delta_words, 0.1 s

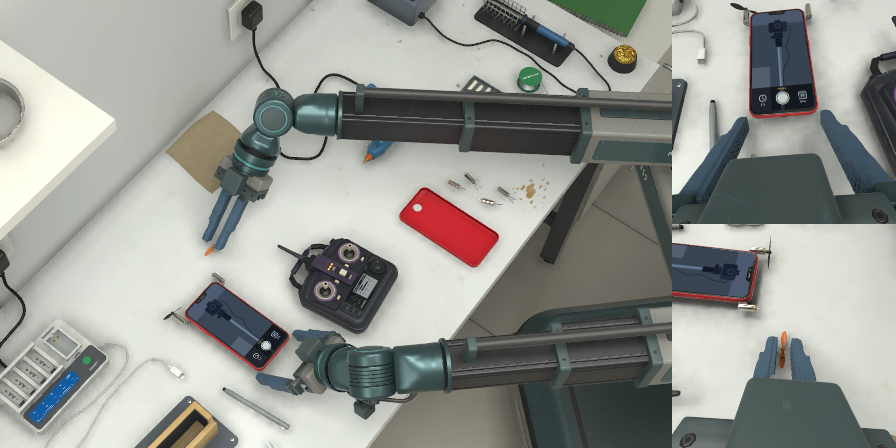R -141 1611 878, -40 74 -54, -80 0 60, 14. L -27 1613 671, -53 75 40, 60 0 80, 80. Camera 1636, 3 87 49, 100 -3 0

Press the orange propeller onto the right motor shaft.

R left 2 down 6 near 1 tipaway 2 tipright 1 L left 13 down 2 away 11 tipright 1
